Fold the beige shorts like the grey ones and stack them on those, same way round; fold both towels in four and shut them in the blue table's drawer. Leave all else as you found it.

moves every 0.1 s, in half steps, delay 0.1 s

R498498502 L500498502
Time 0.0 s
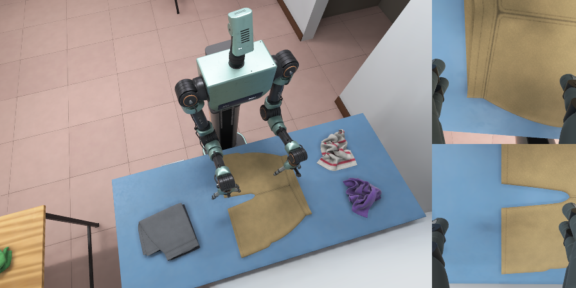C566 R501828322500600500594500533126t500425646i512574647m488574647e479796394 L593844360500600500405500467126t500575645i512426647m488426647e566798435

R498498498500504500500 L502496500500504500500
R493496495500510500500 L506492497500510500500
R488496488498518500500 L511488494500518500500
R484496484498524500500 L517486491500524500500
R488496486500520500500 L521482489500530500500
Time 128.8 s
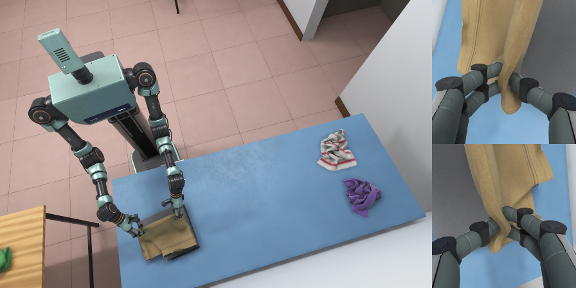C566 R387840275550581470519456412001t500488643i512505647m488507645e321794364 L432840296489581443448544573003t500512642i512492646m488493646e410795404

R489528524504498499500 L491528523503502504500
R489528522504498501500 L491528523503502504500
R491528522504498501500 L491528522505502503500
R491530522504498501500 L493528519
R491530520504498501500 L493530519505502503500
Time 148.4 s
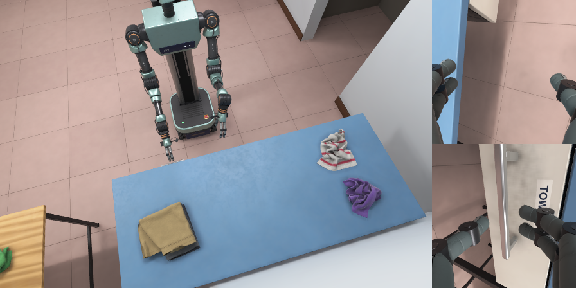C566 R406896397523550417513414452034t500474646i512525646m488525647e375833515 L492860437485589457466536587109t500564646i512438647m488437647e483829537

R508514475
R507512479
R505508481
R505506489
R501500494 L500498502
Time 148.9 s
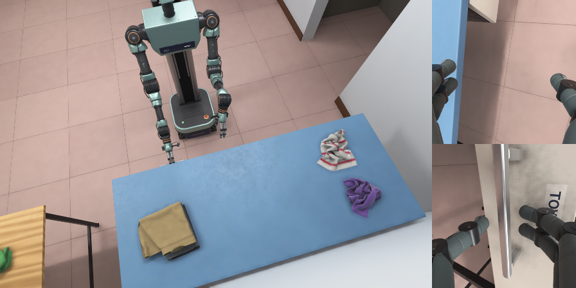C566 R408899391523550417513414452034t500474646i512525646m488525646e378826504 L492860437485589457466536587109t500564646i512438647m488437647e483829537

hold
hold
hold
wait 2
R501496504
hold
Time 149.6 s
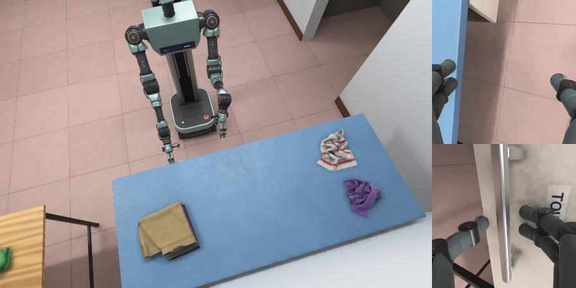C566 R408900391523550417513414451034t500474646i512525646m488525646e378825503 L492860437485589457466536587109t500564646i512438647m488437647e483829537

hold
hold
Rt500505500i500495500m500496500
hold
Rt500505500i500495500m500496500
Rt500505500i500495500m500496500
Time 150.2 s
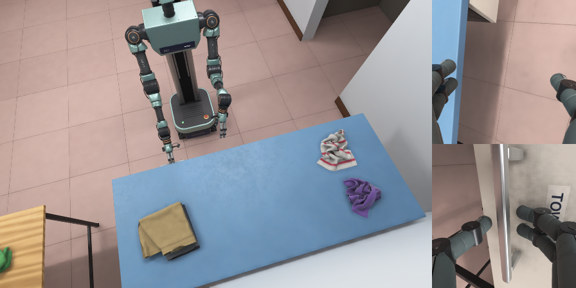C566 R408900391523550417513414451026t500478646i512521647m488522646e378825503 L492860437485589457466536587109t500564646i512438647m488437647e483829537

Rt500505500i500495500m500496500
Rt500505500i500495500m500496500
Rt500505500i500495500m500496500
R499496504t500505500i500495500m500496500
Rt500505500i500495500m500496500
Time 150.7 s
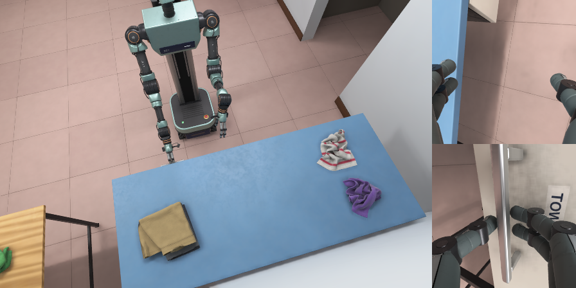C566 R408900391523550417513414451013t500485646i512514647m488516646e378825503 L492860437485589457466536587109t500564646i512438647m488437647e483829537

Rt500505500i500495500m500496500
R500496502t500505500i500495500m500496500
Rt500503500i500495500m500496500
Rt500500499i500495500m500496501
Rt500499499i500500499m500496500
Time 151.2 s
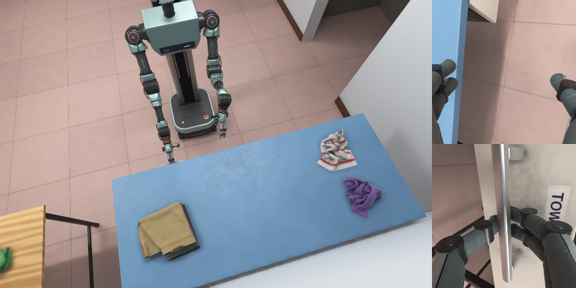C566 R408900391523551417513414451002t500490646i512508647m488511646e378826504 L492860437485589457466536587109t500564646i512438647m488437647e483829537

Ri500501499m500495500
Rt500506498i500495498m500496498
Rt500516493i500486495m500490495
Rt500525486i500479490m500483490
Rt500526484i500479489m500481490
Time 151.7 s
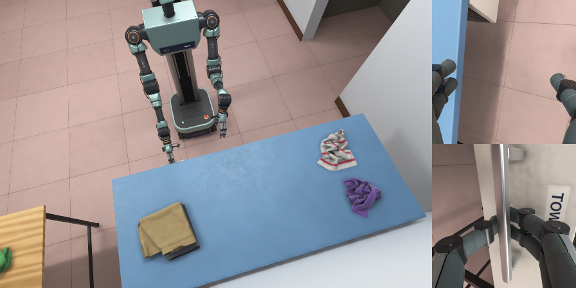C566 R408900391523551417513414451000t500492645i512505646m488506646e378825504 L492860437485589457466536587109t500564646i512438647m488437647e483829537

Rt500524485i500480489
hold
Rm500485492
hold
R497490510
R496490513
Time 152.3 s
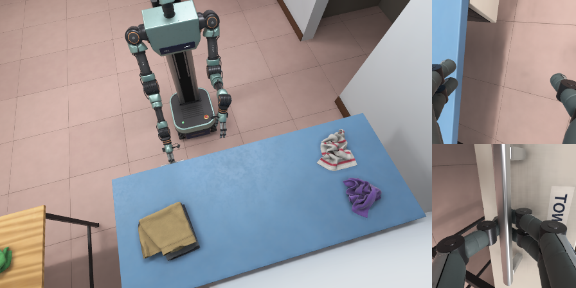C566 R408900390523551417514414451000t500495643i512502645m488503644e378825503 L492860437485589457466536587109t500564646i512438647m488437647e483829537

R495490519
R494490525
R492490531
R491490536
R491490536
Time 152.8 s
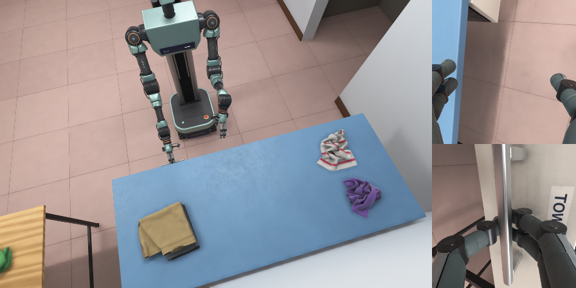C566 R408900392523551417514414451000t500495643i512502645m488503644e377828507 L492860437485589457466536587109t500564646i512438647m488437647e483829537

R493490533
R492490529
R494490527
R495490523
hold
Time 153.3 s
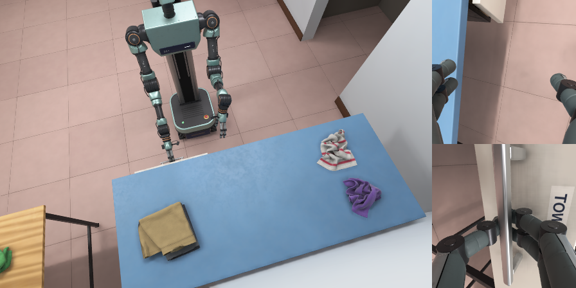C566 R407900396523551417514414451000t500495643i512502645m488503644e375831513 L492860437485589457466536587109t500564646i512438647m488437647e483829537

hold
R496490515
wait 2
R495492521
R492496529
R490496540
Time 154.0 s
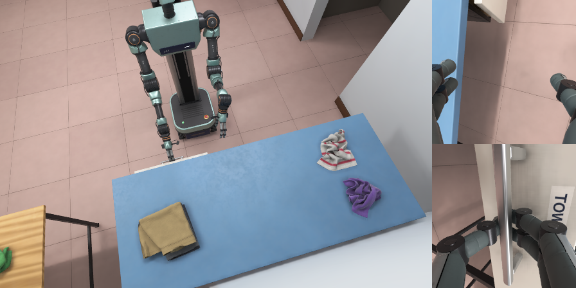C566 R406900397523551417514414451000t500495643i512502645m488503644e375832514 L492860437485589457466536587109t500564646i512438647m488437647e483829537

R489498548
R487498552
R486498555
R486498557
R486498557
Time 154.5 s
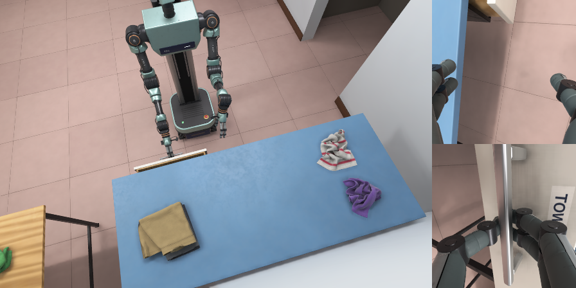C566 R404901405523551417513414451000t500496643i512503645m488503644e373836523 L492860437485589457466536587109t500564646i512438647m488437647e483829537

R486498559
R486498559
R486498559
R486498559
R486498559
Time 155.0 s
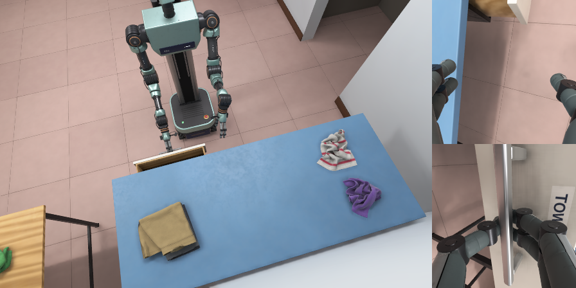C566 R401901416523551417514414451000t500496643i512503645m488503644e369839536 L492860437485589457466536587109t500564646i512438647m488437647e483829537

R486498559
R486498559
R486498559
R485498561
R485498561
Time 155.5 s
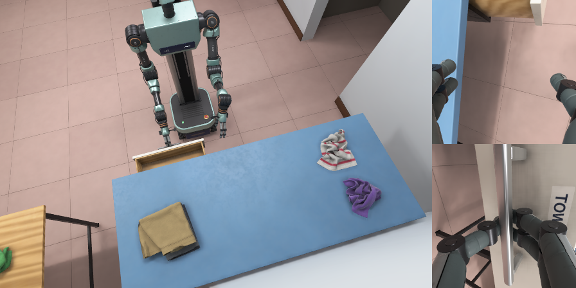C566 R398901426523551417513414451000t500496643i512503645m488504645e367840547 L492860437485589457466536587109t500564646i512438647m488437647e483829537

R485498561
R484498559
R486498557
R486498555
R487498548
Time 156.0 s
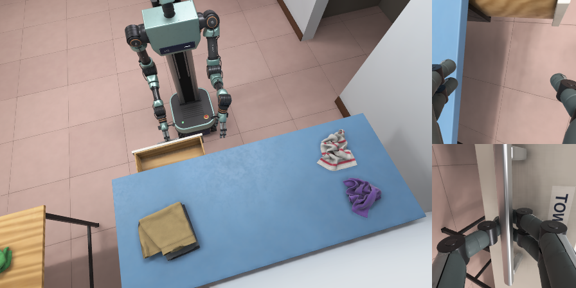C566 R396901436523551417514414451000t500496643i512503645m488504644e364840556 L492860437485589457466536587109t500564646i512438647m488437647e483829537

R490498542
R492496529
hold
hold
hold
R492498529
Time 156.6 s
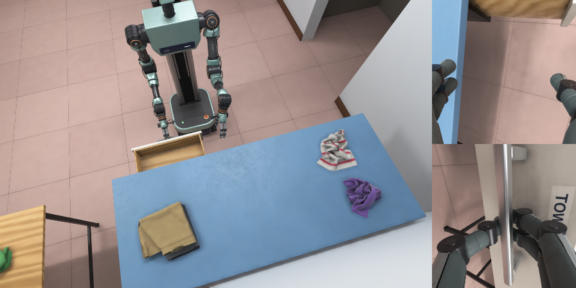C566 R395901439523551417514414451000t500496643i512503645m488503644e363840559 L492860437485589457466536587109t500564646i512438647m488437647e483829537

R490496540
R488496546
R488496546
R488498546
R488498546
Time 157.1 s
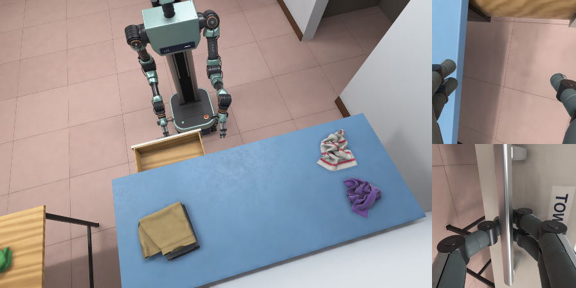C566 R393901445523551417514414451000t500496643i512503645m488504645e362839565 L492860437485589457466536587109t500564646i512438647m488437647e483829537

R491496536
hold
hold
hold
R494496527
R490496540
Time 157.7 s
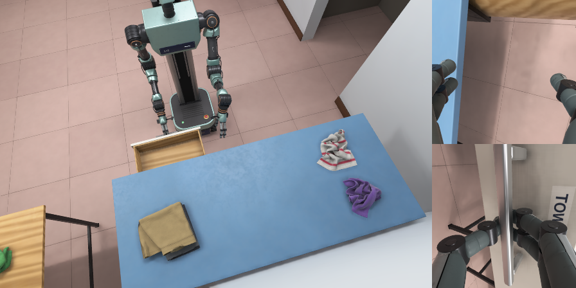C566 R393901447523551417514414451000t500496643i512503645m488503645e361838567 L492860437485589457466536587109t500564646i512438647m488437647e483829537

R488496546
R489498548
R488498546
R488496544
R491496536
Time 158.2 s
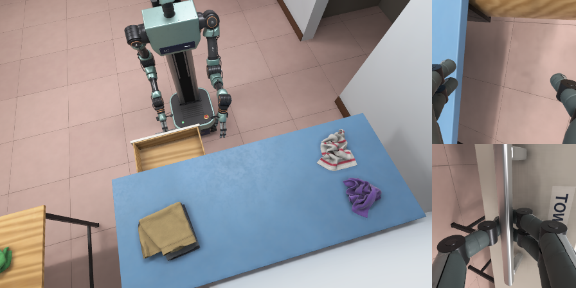C566 R391901455523551417514414451000t500496643i512503645m488503645e359836573 L492860437485589457466536587109t500564646i512438647m488437647e483829537

hold
hold
hold
R494496529
R490496540
R489498548
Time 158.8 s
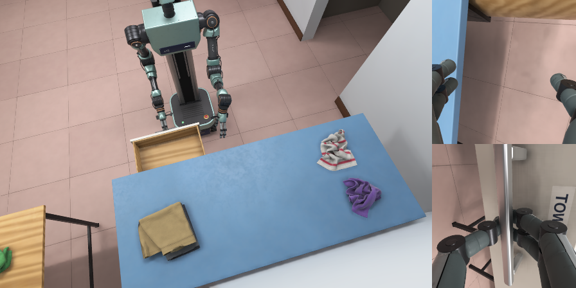C566 R390901457523551417514414451000t500496643i512503645m488503645e359836575 L492860437485589457466536587109t500564646i512438647m488437647e483829537

R489498548
R489498548
R488496544
R491496536
hold
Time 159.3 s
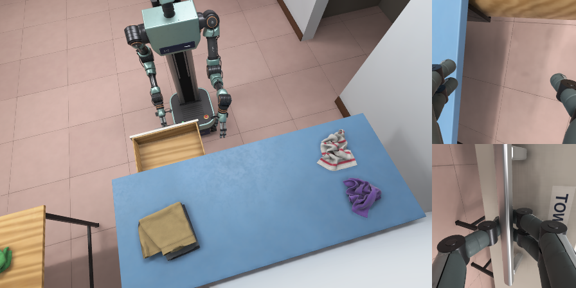C566 R388901464523551417514414451000t500496643i512503645m488503644e358833580 L492860437485589457466536587109t500564646i512438647m488437647e483829537

hold
hold
R492496529
R490498540
R489498548
R489496548
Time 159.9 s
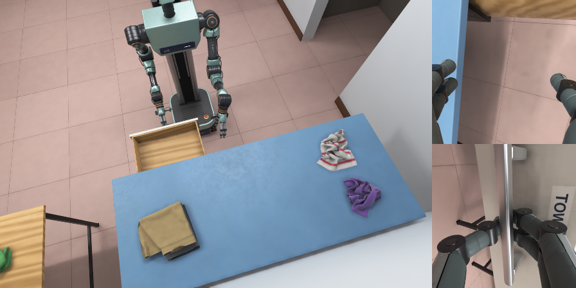C566 R387901467523550417514414451000t500496643i512503645m488504645e357832583 L492860437485589457466536587109t500564646i512438647m488437647e483829537

R489496548
R488496544
R491498536
hold
hold
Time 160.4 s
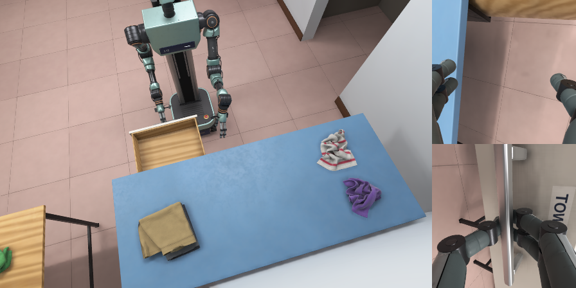C566 R386901473523550417513414451000t500496643i512503645m488504645e356829588 L492860437485589457466536587109t500564646i512438647m488437647e483829537

hold
R497496510t500511494i500490495m500491496
R499494506t500499500i500499500m500499500
R499494506t500498500i500501500m500501500
Rt500498500i500502500m500503500
Rt500497499i500503499m500504499
